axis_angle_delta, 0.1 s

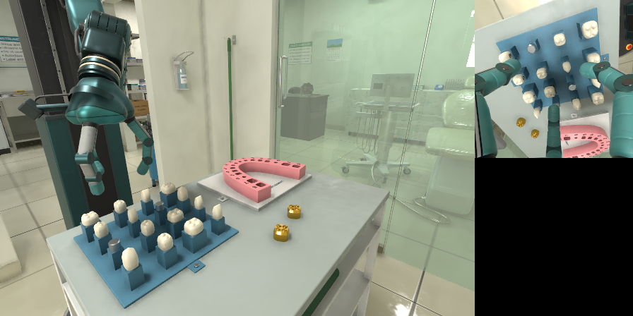R 445 -168 159, 0 0 -100, -61 79 0, 82, tips 0 -55 153, 40 23 153, -40 23 153. Base. Camera 875 -359 321, -58 75 -32, 79 61 -2

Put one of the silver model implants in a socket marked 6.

position: 0.2 -0.2 -0.1; rotation: 0.02 0.00 -1.00 2.5; gripper: 6.2; thumb: 0.0 0.9 0.0; index: -1.1 -0.6 0.0; middle: 1.1 -0.6 0.0
base: 0.0 0.0 0.0
